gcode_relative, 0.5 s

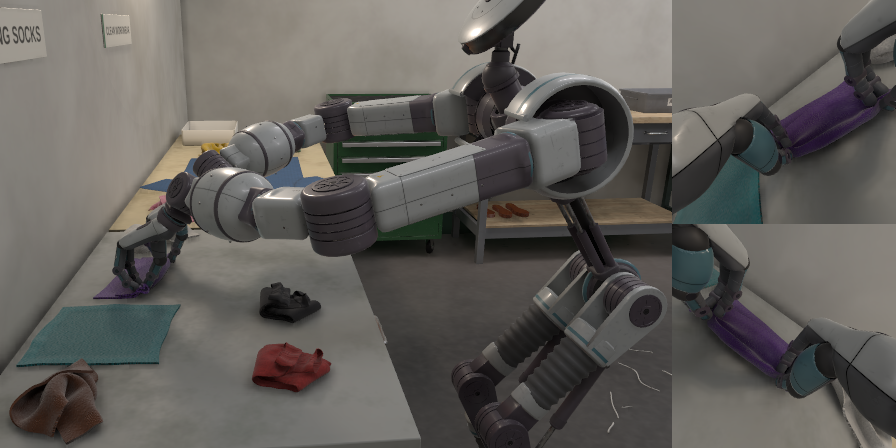R 906 -232 825, 7 0 -100, 100 4 7, 2, tips 23 47 153, 29 69 155, 6 69 153. L 937 -55 827, 7 -1 -100, -99 15 -7, 2, tips 23 -49 151, 30 -71 154, 6 -71 153. Base. Camera 666 1332 1394, -12 -95 -30, -99 12 1

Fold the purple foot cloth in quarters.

T1 G91 G1 X1.5 Y0.2 Z7.7 A0.0 B0.0 C0.0 S0.0
T1 M100 (thumb) -0.7 -2.5 1.6
T1 M100 (index) 0.0 0.7 1.0
T1 M100 (middle) -0.4 -0.4 0.4
T2 G91 G1 X1.9 Y0.2 Z7.6 A0.0 B0.0 C0.0 S0.0
T2 M100 (thumb) -0.9 0.8 1.3
T2 M100 (index) -0.8 0.3 0.8
T2 M100 (middle) 0.6 1.6 0.5
